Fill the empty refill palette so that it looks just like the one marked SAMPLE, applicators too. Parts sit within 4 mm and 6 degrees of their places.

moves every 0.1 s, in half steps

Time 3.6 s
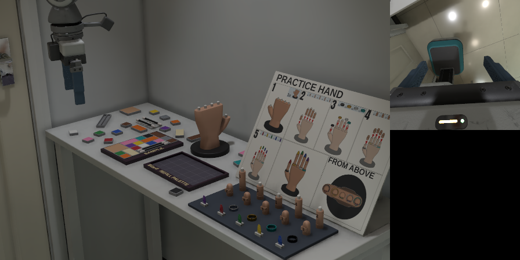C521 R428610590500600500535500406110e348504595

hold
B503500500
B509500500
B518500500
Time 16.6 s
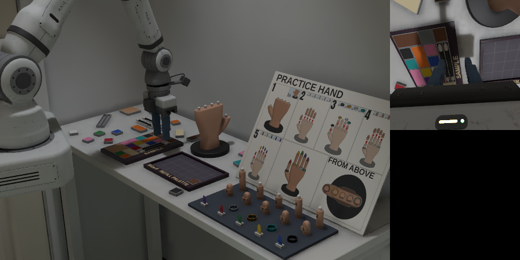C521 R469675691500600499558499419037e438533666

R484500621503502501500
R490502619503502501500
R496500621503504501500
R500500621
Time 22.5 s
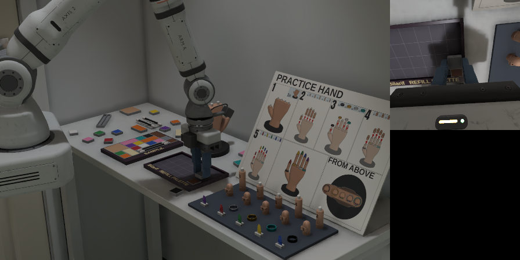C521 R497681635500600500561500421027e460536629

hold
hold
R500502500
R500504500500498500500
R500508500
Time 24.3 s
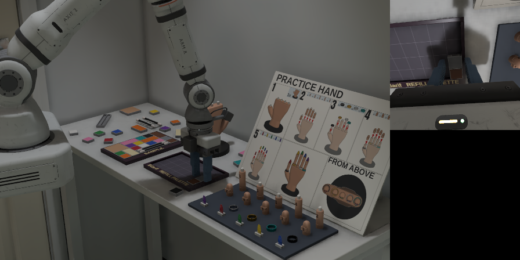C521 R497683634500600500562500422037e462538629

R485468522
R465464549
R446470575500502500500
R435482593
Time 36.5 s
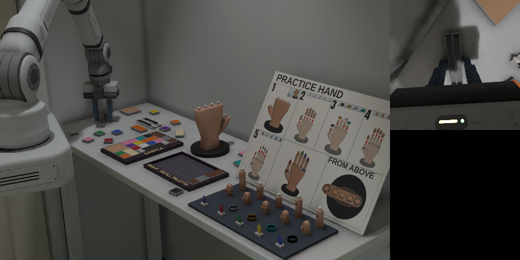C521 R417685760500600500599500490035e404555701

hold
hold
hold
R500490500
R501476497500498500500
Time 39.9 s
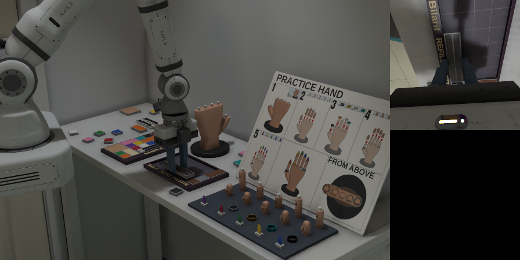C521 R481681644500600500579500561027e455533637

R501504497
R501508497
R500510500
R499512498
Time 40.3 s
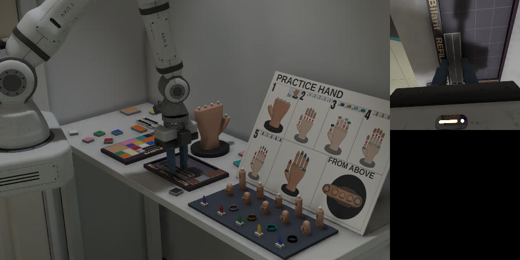C521 R481682644500600500578500562027e456534637

R500510496
R500506496
hold
hold
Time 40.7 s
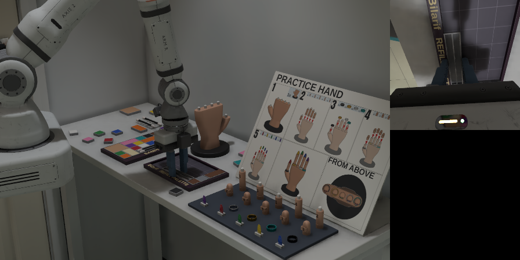C521 R481684643500600500578500562027e457535637

hold
R500500500500500500510
hold
hold
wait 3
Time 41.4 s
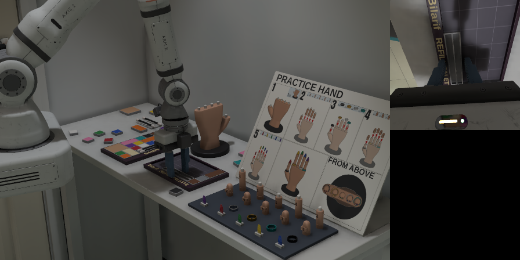C521 R481684643500600500579500562037e457535637

R498492501
R496478502500502500500
R484466516500508500500
R459460541500518500500
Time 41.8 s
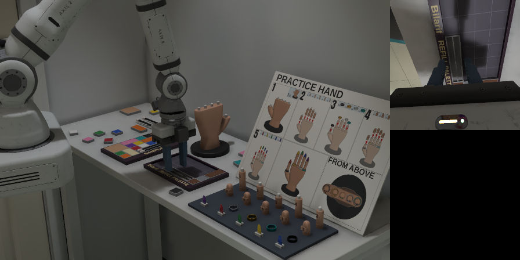C521 R479679646500600500581500558037e454532637

R435466565500528500500
R421482580500538500500
R413496587500546500500
R412500589501550502500
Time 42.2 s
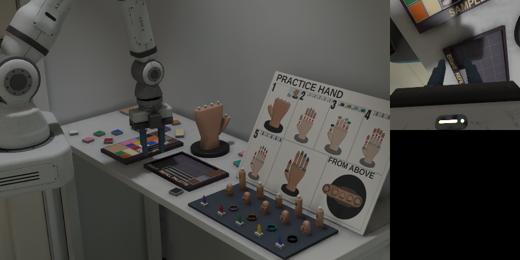C521 R462675663501600500595499532037e442527649

R410500590501554502500
R410500590501556502500
R410500590501558502500
R410500590501558502500
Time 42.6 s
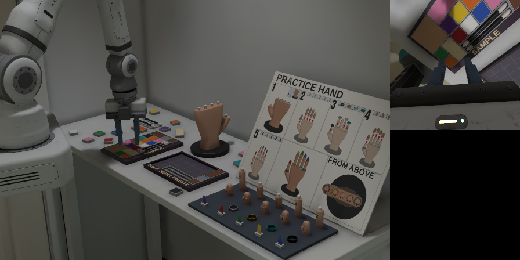C521 R446675680500600500600500497037e429526663

R410500590501558502500
R410500590501556502500
R410500590501552502500
R410500590501548502500
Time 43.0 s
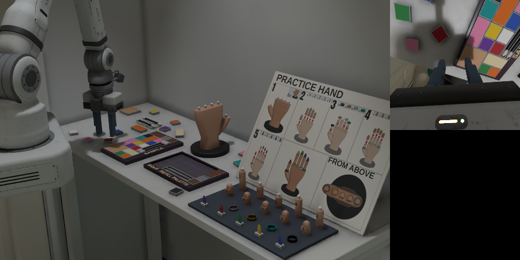C521 R424675702500600499589499454037e414527675

R416508587501542502500
R422518579501534502500
R443526559501524502500
R469530531
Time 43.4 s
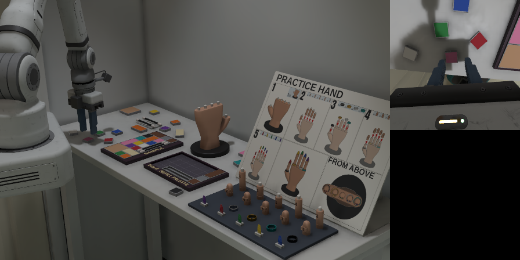C521 R411678715500600499577499436037e403532684

R490524510501504502500
R499512503
hold
hold
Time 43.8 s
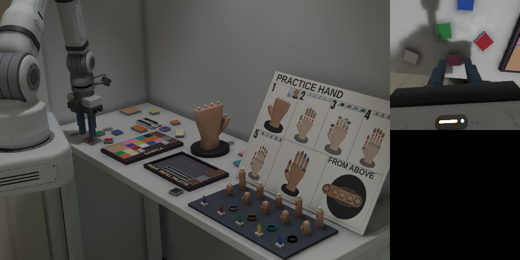C521 R410681717500600500576500435037e403535687

hold
hold
R500508500
R498516501
R498516501
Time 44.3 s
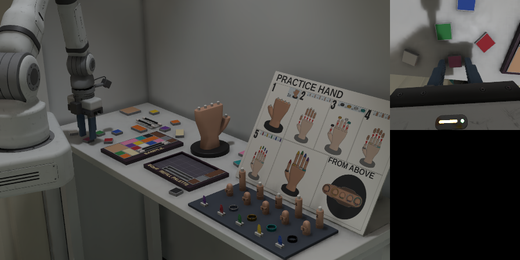C521 R410684717499600500576500435037e403536688

R499512498
R499508498
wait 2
R500498500
hold
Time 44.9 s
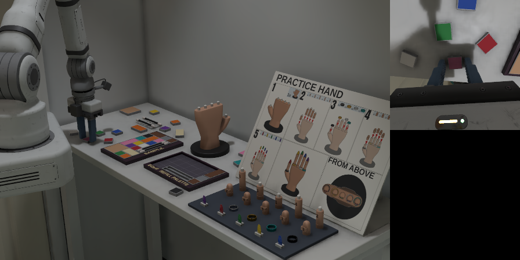C521 R410685717499600500576500435037e403538689

hold
R500500500500500500488
hold
hold
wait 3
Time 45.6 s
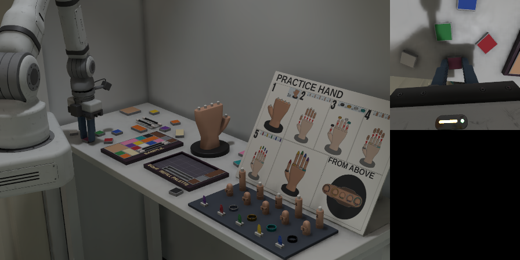C521 R410685717499600500576500435027e403538689

R502492499
R502478499
R515464485502502499500
R538454465
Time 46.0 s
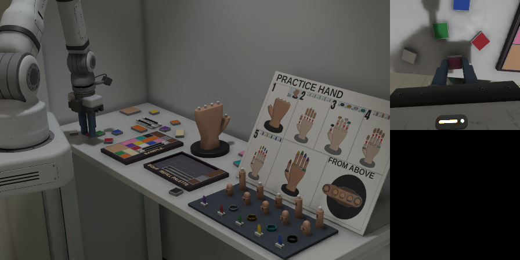C521 R412680715500600501575500434027e403534686

R563460445500504500500
R580476429
R588492420499506498500
R591498416499506498500
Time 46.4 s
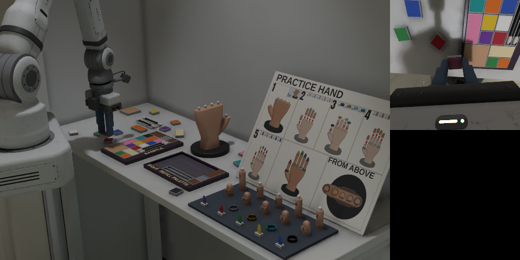C521 R429675699500600500573500431027e414528675

R593500415499506498500
R594502417500508500500
R594502417500508500500
R593500415499506498500
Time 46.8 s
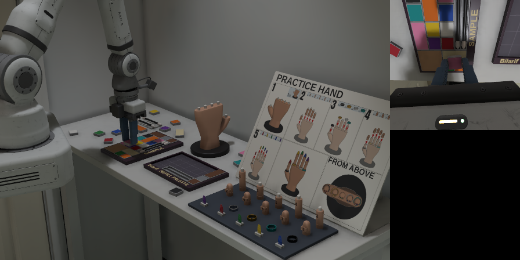C521 R448675681499600501569501428027e429527664

R591500416497506499500
R592500418497508499500
R594500417499508498500
R595500416499506498500
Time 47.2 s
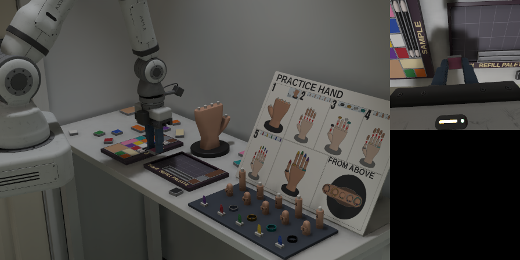C521 R465675666500600501566501425027e442527651

R594502417499506498500
R594502417499506498500
R588504420499506498500
R580512426
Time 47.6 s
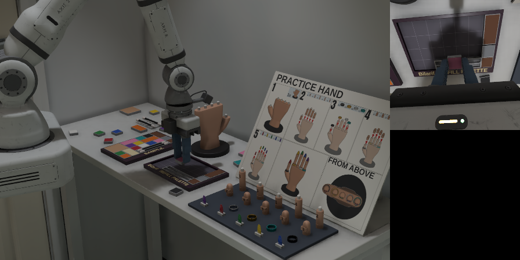C521 R486676646500600501562501422027e452530637

R561520446
R535526472
R513522491
hold
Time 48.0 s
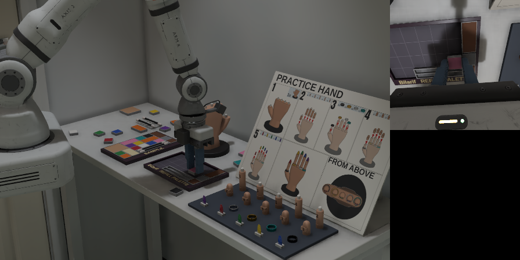C521 R493680640500600500562500422027e458535632

R502502499500502500500
R500500500
hold
hold
R500502500
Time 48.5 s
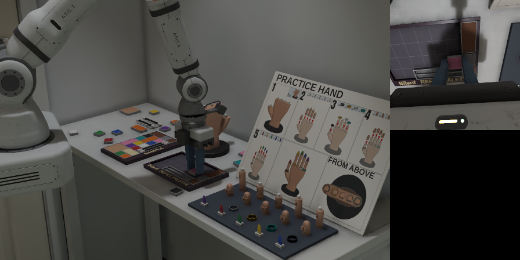C521 R493680640500600500562500421027e459535632

R500504500
R500508500
R500512500
R499510498
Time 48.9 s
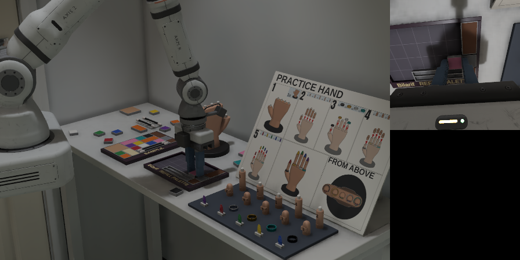C521 R493683640500600500562500421027e460537633

R500506496
hold
hold
hold
R500500500500500500510
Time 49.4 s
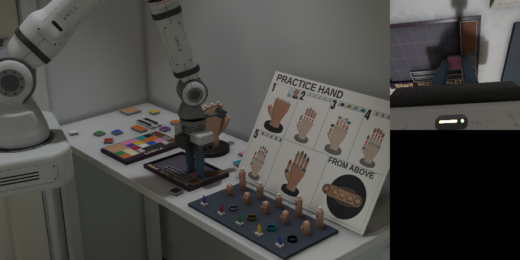C521 R493683640500600500562500421027e460537632

hold
hold
hold
R498492501
